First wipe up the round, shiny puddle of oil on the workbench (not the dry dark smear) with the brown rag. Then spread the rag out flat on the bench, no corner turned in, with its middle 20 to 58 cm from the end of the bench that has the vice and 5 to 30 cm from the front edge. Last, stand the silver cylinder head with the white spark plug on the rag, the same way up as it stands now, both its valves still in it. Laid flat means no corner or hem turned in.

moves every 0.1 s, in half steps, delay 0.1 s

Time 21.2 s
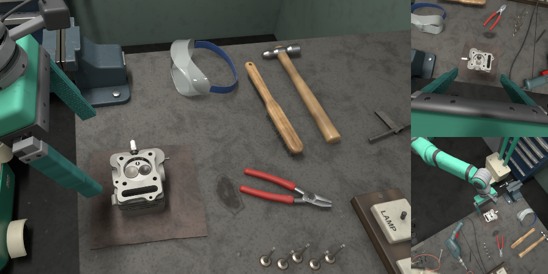C553 R466612322536593509524500403128e366543254

hold
hold
hold
hold
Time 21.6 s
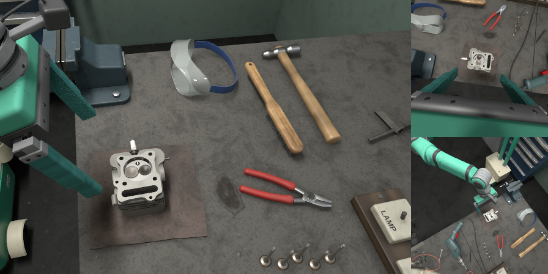C553 R466612322536593509524500403128e366543254

hold
hold
hold
hold
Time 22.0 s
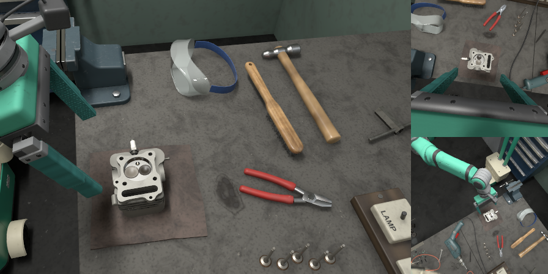C553 R466612322536593509524500403128e366543254

done
